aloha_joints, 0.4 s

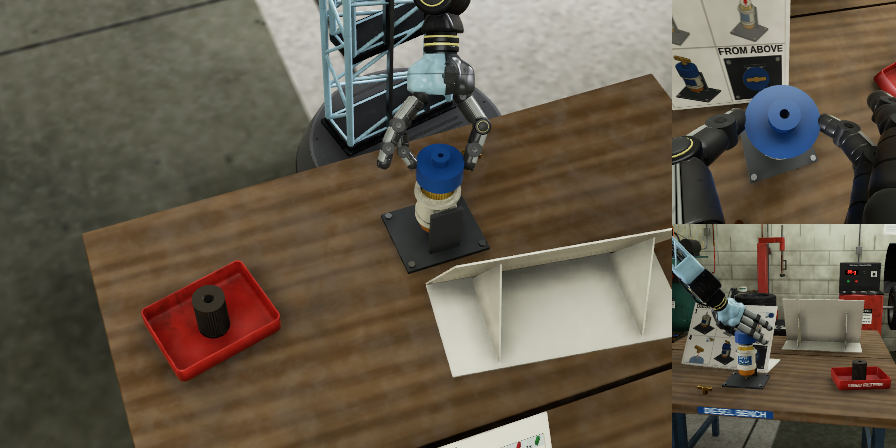R joints -17 39 -60 130 132 34 -28, 634 -365 203, 61 -39 -69, -50 -87 4, 73, tips 0 -51 176, 30 95 176, 0 46 177, -30 94 176. Torso joints 552. Camera 1599 -1083 1571, -54 29 -79, 50 86 -3
[-0.301, 0.673, -1.050, 2.273, 2.302, 0.594, -0.493, 0.48, 0.000, -0.051, 0.176, 0.030, 0.095, 0.176, 0.000, 0.046, 0.177, -0.030, 0.094, 0.176, 0.552]

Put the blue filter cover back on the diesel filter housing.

[-0.296, 0.697, -1.046, 2.278, 2.325, 0.617, -0.503, 0.38, 0.000, -0.015, 0.167, 0.030, 0.095, 0.176, 0.000, -0.005, 0.160, -0.030, 0.094, 0.176, 0.552]
